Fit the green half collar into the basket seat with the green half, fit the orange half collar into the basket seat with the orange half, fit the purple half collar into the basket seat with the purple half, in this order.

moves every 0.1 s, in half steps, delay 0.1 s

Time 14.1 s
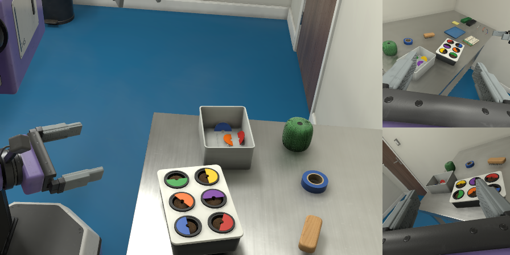C538 R464658437584514553548529417094e390707463 L479638559547525416413495450094e416618680

hold
R500506500 L500504500
R500518500e500518500 L500518500e500518500
R500538500e500536500 L500538500e500538500
R500554500e499552501 L500556500e501556501
R500564500e497556506 L500564500e504562501
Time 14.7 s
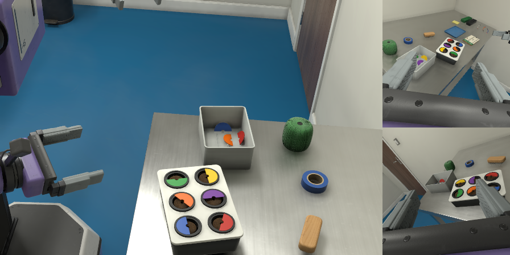C538 R464661437584514553548529417094e390709463 L479641559547525416413495450094e416620681

R500560500e497554506 L500560500e503558500
R500554500e499552501 L500554500e500554500
R500544500e501550496 L500544500e499546499
R500532500e506544492 L500532500e496536499
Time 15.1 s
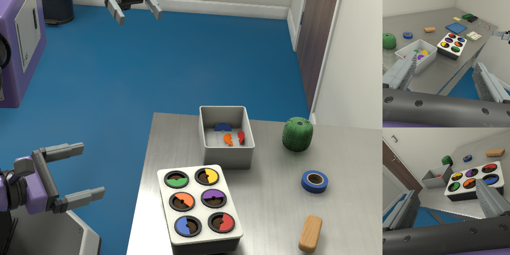C538 R464671437584514553548529417094e389719464 L479651559547525416413495450094e416630681

hold
hold
hold
hold
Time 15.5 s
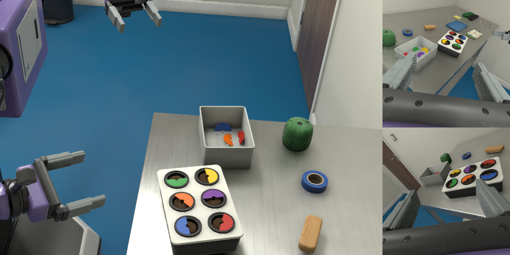C538 R465675437584514553548529417094e390724463 L479655559547525416413495450094e416635680

L500502500
hold
R507502507496500501460
R520504520487502504460
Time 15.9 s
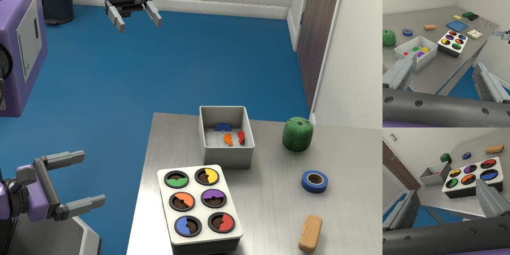C538 R465675437584514553548529417094e390724463 L479656559547525416413495450094e416635681

R543510544472504511460
R573514572453506518460
R595518595436508523460
R606520606429508525485
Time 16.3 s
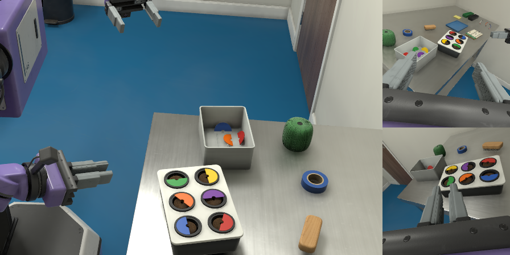C538 R473677446583529547544517412000e390724462 L479656559547525416413495450094e416635680

R596518599433506523500
R574514579449504519500
R554510556462502515500
R543508542469502511500e519440428
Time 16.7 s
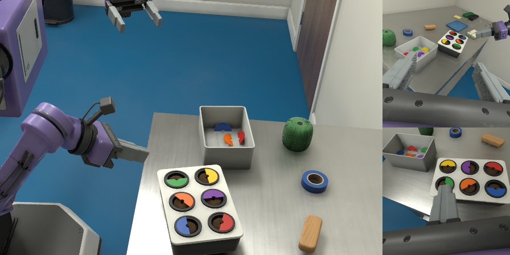C538 R489680461578555529541490409000e394717451 L479656559547525416413495450094e416635681

R541506536472502511500e489388388
R539506537474502511500e472322360
R545508546480502514500e488266361
R552510556486502517500e525242397
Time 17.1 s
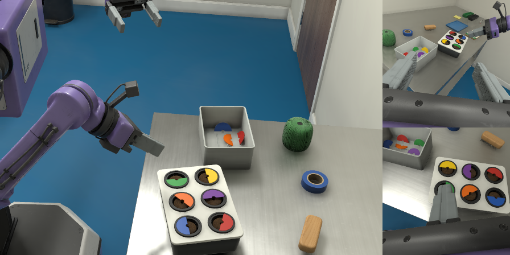C538 R496681468574564518541477412000e394700433 L479656559547525416413495450094e416635680

R557512562490504521500
R563512564494508525500
R573512572504516530500e618284533
R585514585514522537500e646338564
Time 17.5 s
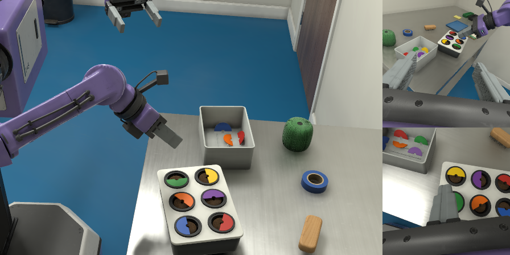C538 R506684478566575511541477412000e401656420 L479656559547525416413495450094e416635680

R599518602522528543500e667390591
R607522613525532548500e674426615
R612522617523536550500
R607520616521538547500
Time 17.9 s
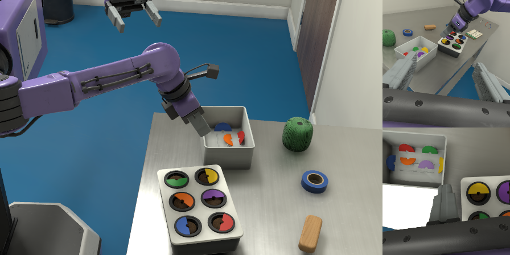C538 R523687493546588510528496404000e428632434 L479656559547526416413495450094e416635680

R589514600516532540500
R566510576511524528500e589536597
R536504543507514516500e553542552
R517502517
